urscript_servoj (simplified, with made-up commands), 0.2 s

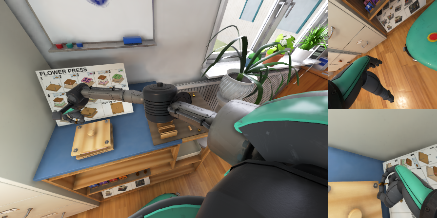R joints 75 -3 -82 40 73 -45 -2, 620 107 889, -1 -1 -100, 71 71 -2, 2, tips 18 34 106, 21 57 108, 6 45 63, -10 42 56, -22 42 51. L joints -15 39 -54 57 -43 -21 100, 50 375 456, -34 19 -92, -94 -2 34, 96, tips 15 12 123, 21 -106 124, 4 -106 125, -13 -107 122, -28 -104 102. Torso joints 311. Base. Head -33 43. Camera 96 -43 1369, 58 -40 -71, -54 -84 3
right: servoj([1.3082, -0.0524, -1.4341, 0.6986, 1.2734, -0.7906, -0.0417])
right: rq_move(250)
right: set_thumb([0.018, 0.034, 0.106])
right: set_index([0.021, 0.057, 0.108])
right: set_middle([0.006, 0.045, 0.063])
right: set_ring([-0.010, 0.042, 0.056])
right: set_little([-0.022, 0.042, 0.051])
left: servoj([-0.2670, 0.6812, -0.9378, 1.0019, -0.7586, -0.3648, 1.7379])
left: rq_move(0)
left: set_thumb([0.015, 0.012, 0.123])
left: set_index([0.021, -0.106, 0.124])
left: set_middle([0.004, -0.106, 0.125])
left: set_ring([-0.013, -0.107, 0.122])
left: set_little([-0.028, -0.104, 0.102])
set_torso([0.311])
set_base([0.000, 0.000, 0.0000])
set_head([-0.5713, 0.7457])

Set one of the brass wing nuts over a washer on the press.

right: servoj([1.3094, -0.0638, -1.4542, 0.6738, 1.2968, -0.7685, -0.0562])
right: rq_move(255)
right: set_thumb([0.019, 0.043, 0.102])
right: set_index([0.021, 0.047, 0.103])
right: set_ring([-0.011, 0.042, 0.056])
left: servoj([-0.2672, 0.6806, -0.9372, 1.0008, -0.7605, -0.3644, 1.7391])
set_base([0.000, 0.000, 0.0002])
